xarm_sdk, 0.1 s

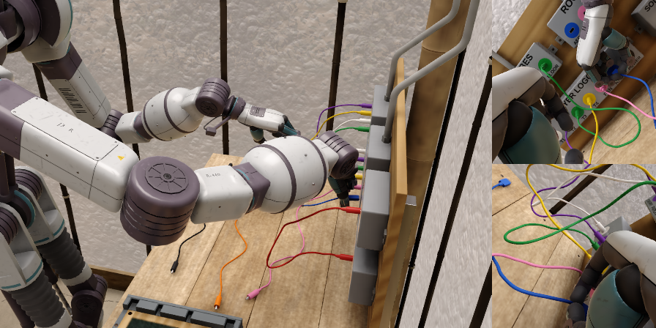R 825 31 109, 30 2 -95, 23 97 9, 0, tips 26 46 133, 28 65 135, 9 55 79. L 665 181 173, 49 15 -86, -84 33 -42, 14, tips 24 -34 133, 26 -83 135, 9 -54 93. Base. Camera 571 -1039 872, -1 85 -52, 100 2 0
right.set_servo_cartesian([825.3, 30.8, 109.4, 174.7, 16.5, 165.1])
right.set_gripper_position(0)
right.move_thumb(25.7, 45.8, 133.1)
right.move_index(27.8, 65.0, 134.8)
right.move_middle(8.9, 54.9, 79.0)
left.set_servo_cartesian([664.9, 181.1, 172.9, -153.7, 16.9, -103.1])
left.set_gripper_position(102)
left.move_thumb(24.1, -33.8, 133.3)
left.move_index(25.8, -82.6, 135.2)
left.move_middle(8.7, -54.4, 92.6)
base.move(0.0, 0.0, 0.0)

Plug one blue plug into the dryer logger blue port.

right.set_servo_cartesian([839.9, 23.1, 111.2, 174.7, 16.5, 164.9])
right.set_gripper_position(3)
right.move_thumb(26.7, 63.7, 124.0)
right.move_index(30.8, 50.6, 126.2)
right.move_middle(8.9, 56.2, 78.6)
left.set_servo_cartesian([667.1, 180.7, 171.1, -153.9, 16.9, -103.2])
left.set_gripper_position(103)
left.move_thumb(23.5, -33.7, 133.0)
left.move_index(25.8, -83.1, 135.6)
left.move_middle(8.7, -54.5, 92.4)
base.move(0.3, -0.1, 0.0)
